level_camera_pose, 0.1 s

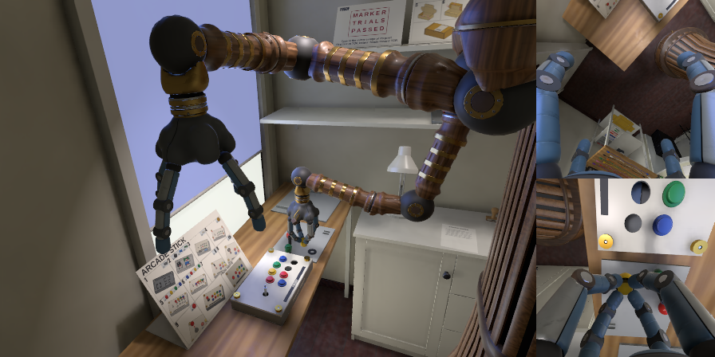R 97 762 1121, 0 100 1, -38 -1 93, 19, tips 0 -20 178, 19 0 177, 0 18 178, -19 0 178. L -133 272 506, 0 100 0, 47 0 88, 195, tips 0 110 179, 110 0 179, 0 -110 179, -110 0 179. Base. Camera 1722, -3 39 92, 100 7 0
R524690530500600501462499593019t500500500i500500500m500500500r500500500 L467568376500600500547500588195t500500500i500500500m500500500r500500500 B500500500

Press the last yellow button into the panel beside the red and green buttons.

R517690519500600500464500593004t500506497i492500496m500491495r508500496
